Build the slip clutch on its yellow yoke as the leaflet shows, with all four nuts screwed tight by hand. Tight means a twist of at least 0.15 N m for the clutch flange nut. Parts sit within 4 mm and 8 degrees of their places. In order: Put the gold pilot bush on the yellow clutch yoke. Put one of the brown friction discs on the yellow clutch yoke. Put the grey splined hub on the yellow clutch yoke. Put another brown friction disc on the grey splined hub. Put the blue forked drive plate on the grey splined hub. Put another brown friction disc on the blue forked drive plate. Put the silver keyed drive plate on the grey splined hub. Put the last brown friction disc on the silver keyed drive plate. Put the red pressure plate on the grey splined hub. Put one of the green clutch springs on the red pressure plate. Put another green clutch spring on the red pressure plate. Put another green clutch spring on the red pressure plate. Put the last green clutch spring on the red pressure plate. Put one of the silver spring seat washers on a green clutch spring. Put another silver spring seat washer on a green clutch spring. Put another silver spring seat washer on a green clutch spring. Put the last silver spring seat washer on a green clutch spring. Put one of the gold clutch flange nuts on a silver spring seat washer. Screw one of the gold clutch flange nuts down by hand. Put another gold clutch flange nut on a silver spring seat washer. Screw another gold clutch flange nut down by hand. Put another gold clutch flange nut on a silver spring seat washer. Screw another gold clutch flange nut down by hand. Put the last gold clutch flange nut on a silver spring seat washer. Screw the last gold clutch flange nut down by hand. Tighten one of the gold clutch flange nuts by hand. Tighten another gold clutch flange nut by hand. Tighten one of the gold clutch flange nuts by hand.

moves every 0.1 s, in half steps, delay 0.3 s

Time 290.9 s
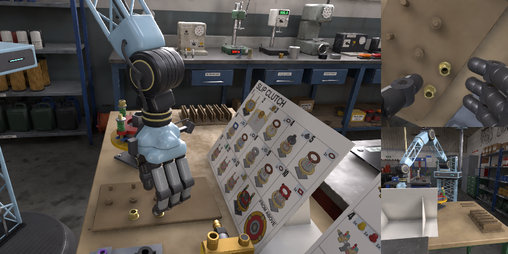C524 R483596375500600500564500423059t500458676i530540678m500540678r470540678e414442415

R502536499498498501500t500511500i500489500m500489500r500489500
R500538500t500512500i500488500m500489500r500489500
R500536500t500512500i500488500m500489500r500489500
R500526500t500511500i500488500m500489500r500489500
R500516500t500512500i500489500m500489500r500489500
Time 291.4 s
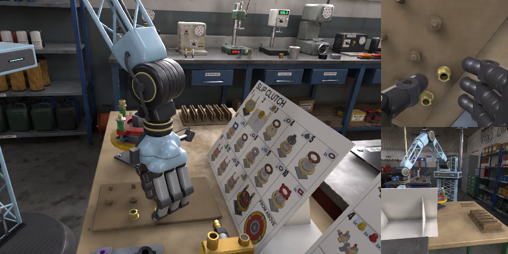C524 R484602375500600499565500424040t500467676i530530678m500530678r470531678e416446414

Rt500503500i500499500m500499500r500499500
Rt500509497i500496499m500496499r500496499
Rt500515493i500493497m500492497r500494497
R500502500t500520491i500489496m500488496r500490496
R500500500t500516492m500487495
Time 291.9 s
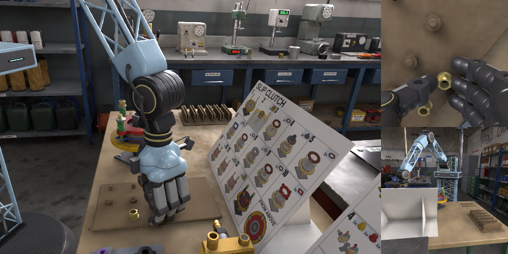C524 R484607375500600499565499424017t500479676i530517678m500519678r470519678e418450413

R500488500t500515494i500494498m500484495r500494499
R500472500500498500500t500513495m500482494
R497448505500490500500t500512496m500480493
R493430512500478500500m500478492
R487422525500450500500t500511496
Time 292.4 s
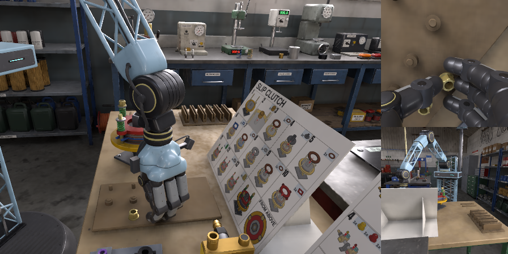C524 R484606375500600499565499424013t500487672i530506674m500523679r470509674e418449413

R477424536501424502500t500510496
R470430545501402502500t500509497i500500501m500480493
R467434552501392502500t500508497i500501501m500482494r500501501
R466434554501386502500t500507498
R467434556501386502500i500502501m500484495r500502501
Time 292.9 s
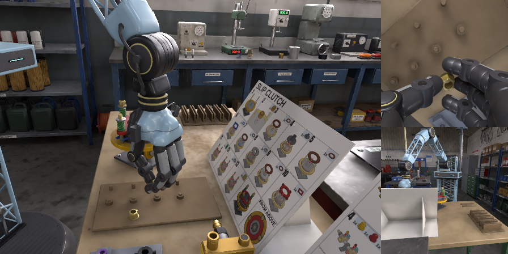C524 R480588381500600499591499458013t500486674i530505674m500522679r470507674e409436414

R467436556502386501500t500506498
R466436554502386501500t500506498i500502501m500487496r500502501
R467438552501388502500t500505498i500502501r500502501
R468440553501390502500t500504499i500502501r500502501
R466450560501390502500i500502501
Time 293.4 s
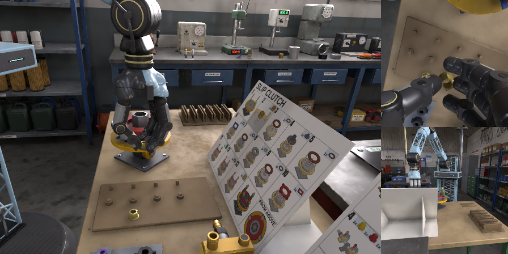C524 R472571395501600499583500555013t500484675i530507675m500521679r470509675e393420412

R461460564501388502500t500504498m500487495r500502500
R456474570501388502500t500504498i500502500m500488496
R455482572501388502500m500489496
R456492570501396504500i500501500m500488496
R462496562503408503500t500508497i500499500m500487496r500499500
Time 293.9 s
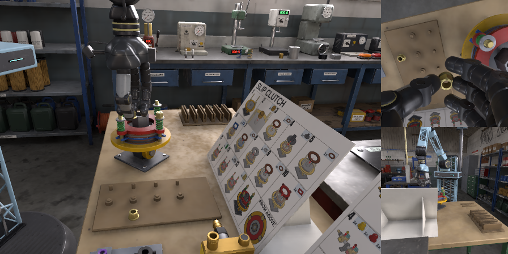C524 R462558411501600499497501600014t500483676i530509676m500520679r470511676e378410409

R474504545502434501500t500510496i500498499m500487495r500498499
R485508525502462499500m500487495
R493506512500484500500
R499502502501496502500t500509497i500499500m500486495r500499500
hold
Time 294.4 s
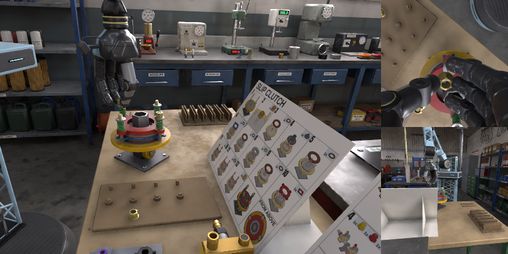C524 R453557426500600499427501569014t500482675i530509676m500519679r470511676e372408407

hold
R498504501
R498508501
R498516501t500508497
R498522501
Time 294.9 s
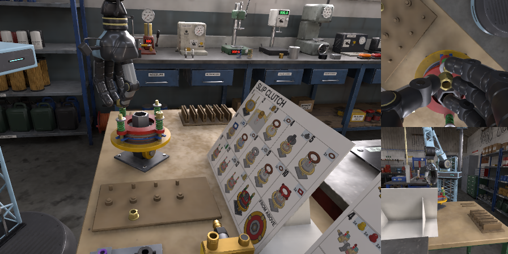C524 R453558427500600500425500566013t500483675i530508676m500520679r470510676e372408406

R498526501
R498524501r500501500
R498522501
R500518500t500507498i500501501
R500512500
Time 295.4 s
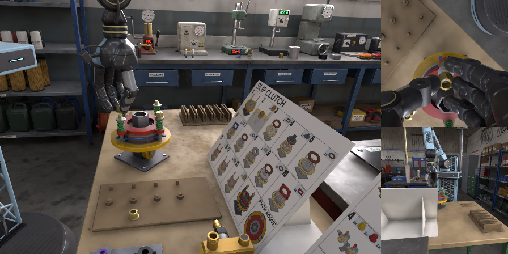C524 R452563427499600500425500566013t500483675i530508676m500520679r470510676e375410405

R500508500
hold
hold
Rt500507498m500488496r500500501
Rr500501501
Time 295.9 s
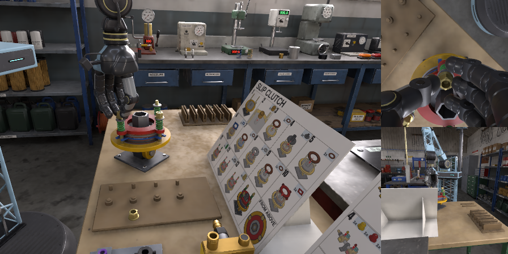C524 R452567427499600500425500566014t500482676i530509677m500519679r470511676e377412405

R500500500499502498500t500506498
R500500500499522498500i500501500m500489496
R500500500502548499500t500505498m500490497r500501500
R499502498502576499500
R499502498500594500500t500505498
R499500498500602500500
R499502498500604500500m500488496
